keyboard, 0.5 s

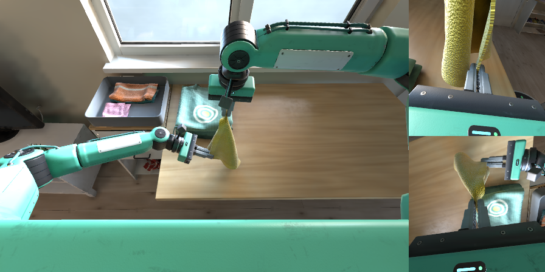R 67 385 364, 0 99 10, -100 -1 8, 5. L 25 603 336, 94 31 -16, -17 0 -99, 3. Base. Head 0 54. Camera 1460, 0 81 58, 100 0 0

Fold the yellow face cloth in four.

R> d3 s8 e5 z2 L> a16 r5 s8 i1 j4 x1
